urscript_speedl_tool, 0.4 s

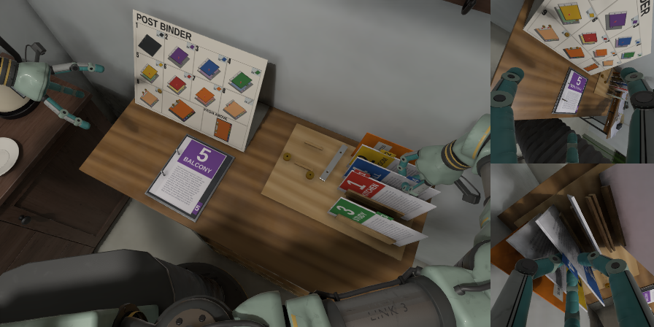R 388 714 262, -13 99 7, -99 -13 -6, 19, tips 0 -17 147, 15 9 146, -15 9 147. L -421 632 466, 70 71 12, 57 -65 50, 142, tips 0 82 147, 71 -41 147, -71 -41 147. Base. Camera 866, -2 92 40, 100 3 0

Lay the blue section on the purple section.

speedl(in_tool([0.001, 0.000, 0.002, 0.00, -0.01, 0.00]), a=5) # right
rq_move(224) # right
set_thumb([0.000, 0.000, 0.000]) # right
set_index([-0.010, -0.006, 0.001]) # right
set_middle([0.000, 0.000, 0.000]) # right
speedl(in_tool([0.000, 0.000, 0.000, 0.00, 0.00, 0.00]), a=5) # left
rq_move(0) # left
set_thumb([0.000, 0.000, 0.000]) # left
set_index([0.000, 0.000, 0.000]) # left
set_middle([0.000, 0.000, 0.000]) # left
set_base([0.000, 0.000, 0.000])
